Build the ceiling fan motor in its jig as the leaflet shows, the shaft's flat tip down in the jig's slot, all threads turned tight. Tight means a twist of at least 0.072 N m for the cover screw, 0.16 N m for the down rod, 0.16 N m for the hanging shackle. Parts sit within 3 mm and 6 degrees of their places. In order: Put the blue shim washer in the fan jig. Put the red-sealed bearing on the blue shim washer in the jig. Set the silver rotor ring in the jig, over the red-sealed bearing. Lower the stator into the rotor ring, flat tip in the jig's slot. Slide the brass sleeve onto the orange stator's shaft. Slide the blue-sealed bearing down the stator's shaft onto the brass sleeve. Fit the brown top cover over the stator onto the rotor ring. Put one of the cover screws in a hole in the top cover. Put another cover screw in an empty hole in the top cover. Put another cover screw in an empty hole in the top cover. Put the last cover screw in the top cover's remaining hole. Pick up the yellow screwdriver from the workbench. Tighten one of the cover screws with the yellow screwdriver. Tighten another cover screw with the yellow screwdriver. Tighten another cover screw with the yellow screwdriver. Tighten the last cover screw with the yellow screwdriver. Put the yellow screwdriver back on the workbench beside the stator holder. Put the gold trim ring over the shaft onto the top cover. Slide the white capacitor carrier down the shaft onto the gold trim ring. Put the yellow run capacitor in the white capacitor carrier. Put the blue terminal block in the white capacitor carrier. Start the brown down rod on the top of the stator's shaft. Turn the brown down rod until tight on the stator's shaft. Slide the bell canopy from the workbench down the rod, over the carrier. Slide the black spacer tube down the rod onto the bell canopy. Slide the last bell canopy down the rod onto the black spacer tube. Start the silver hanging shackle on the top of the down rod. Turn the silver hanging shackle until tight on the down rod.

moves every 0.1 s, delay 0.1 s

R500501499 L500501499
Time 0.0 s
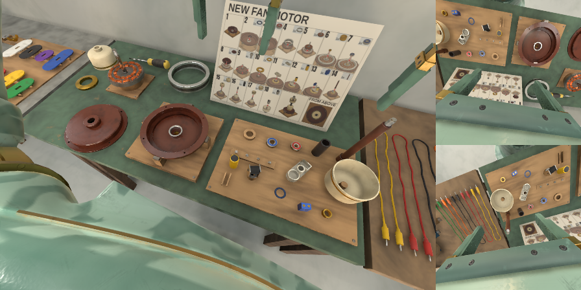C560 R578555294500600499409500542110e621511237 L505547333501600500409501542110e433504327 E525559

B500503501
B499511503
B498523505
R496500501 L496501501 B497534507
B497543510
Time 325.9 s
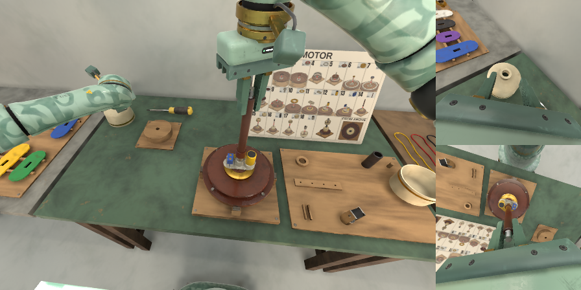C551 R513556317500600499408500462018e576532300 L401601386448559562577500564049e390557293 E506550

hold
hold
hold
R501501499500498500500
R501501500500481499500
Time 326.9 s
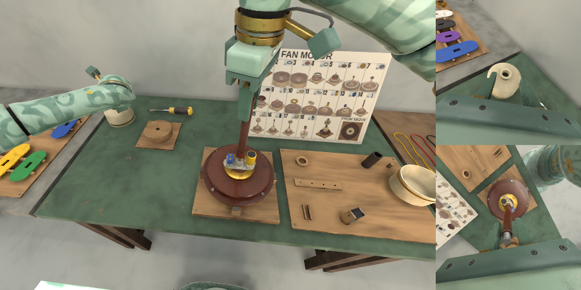C551 R513558317501600499474500404030e579525298 L401601386448559562577500564049e390557293 E506550

R500500499500442499500
R500500499500442499500
R500501499500442500500
R501501500500442500500
R501501500500442500500
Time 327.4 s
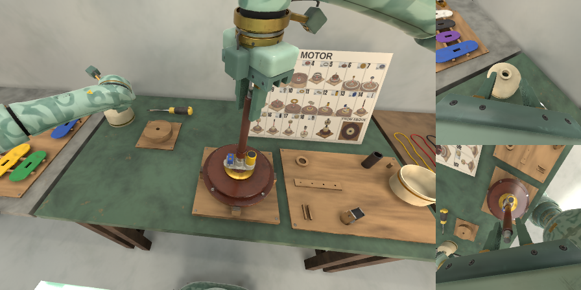C551 R513557317501600500563499422030e580519296 L401601386448559562577500564049e390557293 E506550

R500500499500442500500
R500501499500442500500e502493497
R501501499501442500500
R501501500501442500500
R500500500500442499500
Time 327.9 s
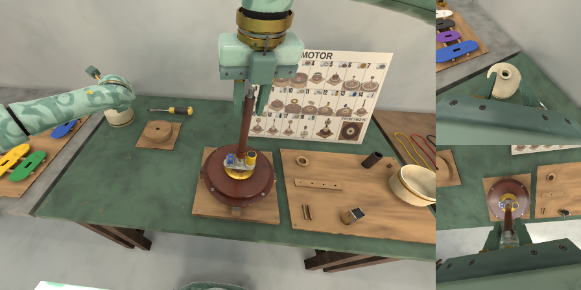C551 R513557317500600501599500515030e581515294 L401601386448559562577500564049e390557293 E506550

R500500500500442499500
R500501499500442500500
R500501499500442500500
R500501499500442500500
R500500500500442500500
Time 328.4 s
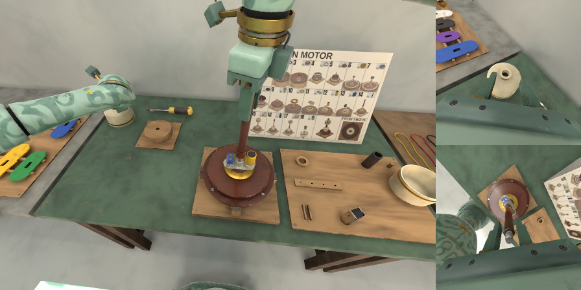C551 R513557317499600500537500593030e581510292 L401601386448559562577500564049e390557293 E506550

R500501500500442500500
R500501500500442499500e498497499
R500501500501442499500
R500501499500442500500
R500500499500441500500
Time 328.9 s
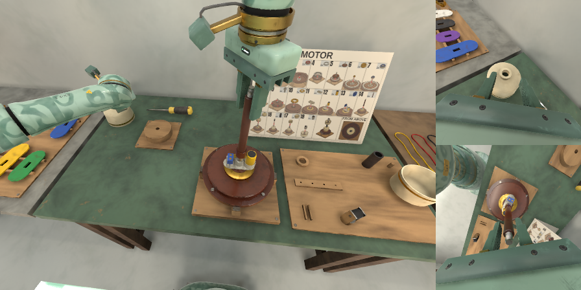C551 R513557317499600500438499578030e581507291 L401601386449559562577500564049e390557293 E506550

R500500499500442499500
R500501500500442499500
R500501500500442499500
R500501499500443500470
R500501499500460500500
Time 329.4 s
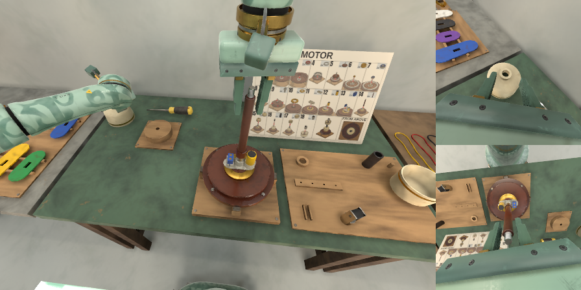C551 R513557317500600499403499476018e580504290 L401601386448559562577500564049e390557293 E506550

R500501499500483500500
hold
R500501499500501500500
R500501499500518500500
R500501499500540500500
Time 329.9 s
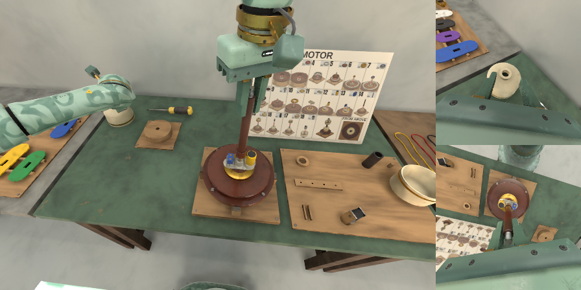C551 R513557317500600499405499470018e580504290 L401601386448559562577500564049e390557293 E506550

R500501499500554500500
R500501499500557501500
R500501499500557501500
R500501499500557501500e502507503
R500501500500557501500
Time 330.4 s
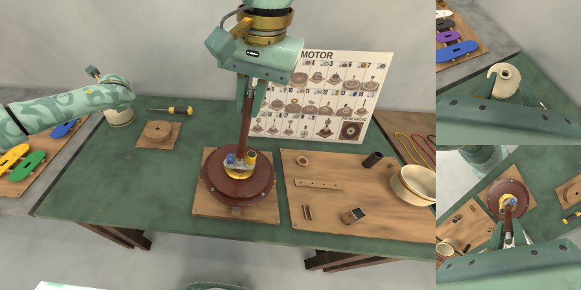C551 R513557317499600499417500555018e581505290 L401601386448559562577500564049e390557293 E506550

R501501500500557501500
R500501499500557501500
R500501499501557501500
R500501499501557501500
R500501499500557501500
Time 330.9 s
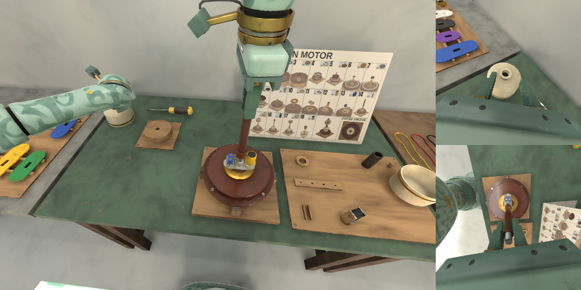C551 R513557317500600500514500599018e581509292 L401601386448559562577500564049e390557293 E506550

R500501500500557501500
R500501499501557501500
R500501499501557501500e499509504
R500501499501557501500
R500501500500557501500
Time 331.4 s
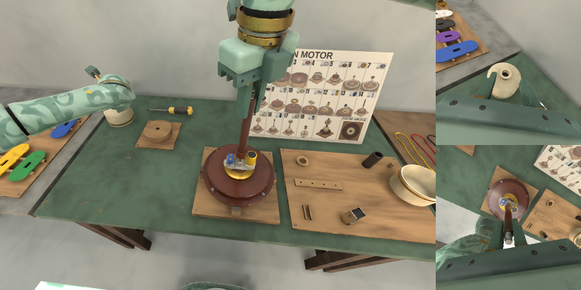C551 R513557316500600501588500548018e581511293 L401601386449559562577500564049e390556293 E506550

R500501500500556500500
R499501499501556500500
R499502499501557500500
R500502499501557500500
R500502500500557501500e498511504
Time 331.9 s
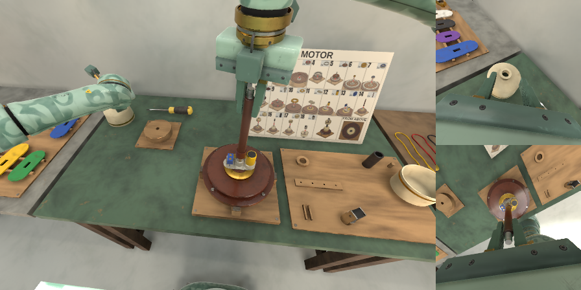C551 R513557316501600500582499442018e580516295 L401600386448559562577500564049e390556293 E506550

R500502500500557501500
R500502500500557500500
R500502499500557500500
R500502499500557501500e497513504
R500502499500557501500
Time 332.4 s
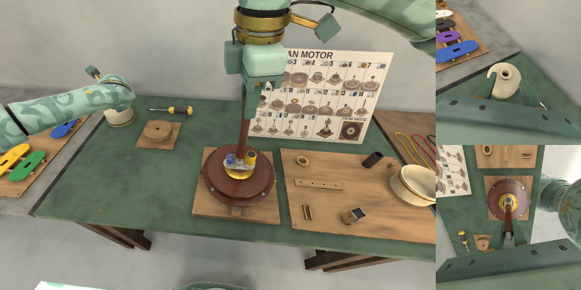C551 R513557317501600500503500400018e579521297 L401601386448559562577500564049e390557293 E506550

R500502499500557501500
R500502499500557501500
R500502500500555501500
R500502500500538501500
R500502499500517501500
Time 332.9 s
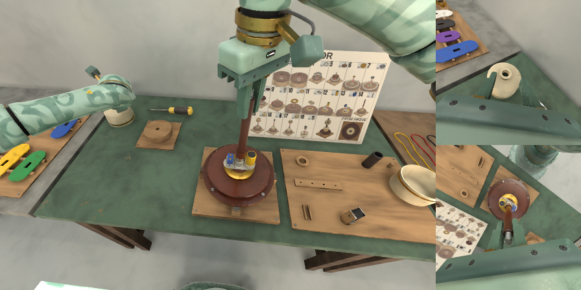C551 R513557317501600499416500446018e578528298 L401601386448559562577500564049e390557293 E506550

hold
hold
R500502500500499500512
hold
hold
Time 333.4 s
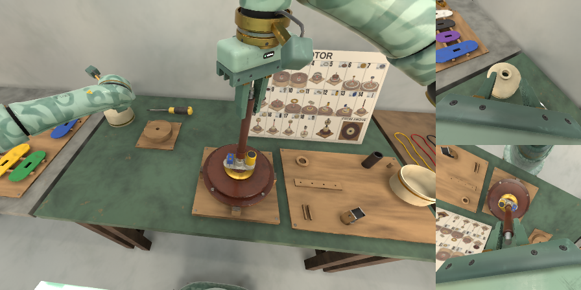C551 R513558317501600499414500449030e578528298 L401601386448559562577500564049e390557293 E506550

hold
R500500499500498501500
R500500499500481500500
R500501499500459500500e500493499
R500501499500446500500
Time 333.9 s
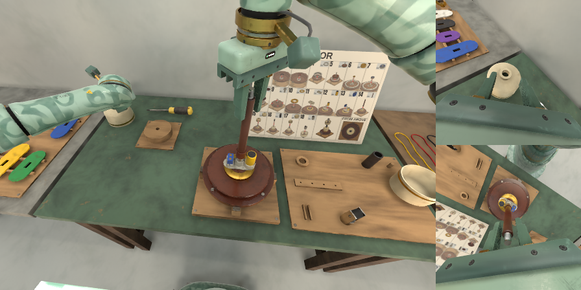C551 R513558317501600499425500434030e578528298 L401601386448559562577500564049e390557293 E506550

R500501499500442500500
R500500499500442499500
R500500499500442499500
R500500499500442500500
R500501500500442500500
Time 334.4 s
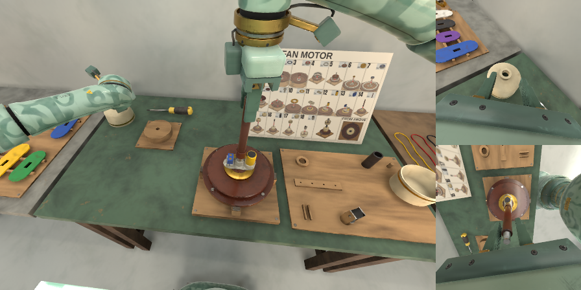C551 R513558317501600500518499402030e579522297 L401601386448559562577500564049e390557293 E506550

R501501500500442500500
R500500499500442500500
R500500499501442500500
R500501499501442500500e502493497
R501501500500442499500
